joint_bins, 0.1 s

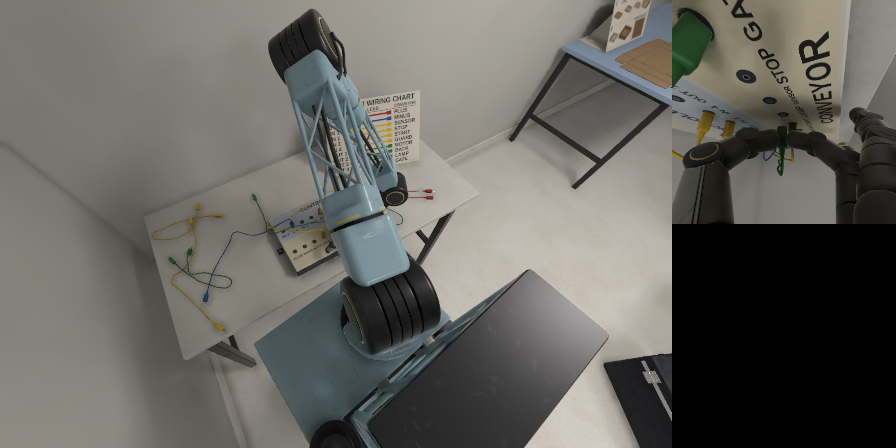R joints 15 63 -35 132 -89 -75 -101, 436 -160 76, 35 59 -72, -86 51 0, 7, tips 0 -18 157, 30 94 176, 0 13 161, -30 94 177. Torso joints 634. Base. Head -37 58. Camera -5 162 971, 43 -32 -85, -60 -80 0

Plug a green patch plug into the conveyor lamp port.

128 129 128 128 128 128 128 0 128 128 128 128 128 128 128 128 128 128 128 128 128 128 128 128 128 128
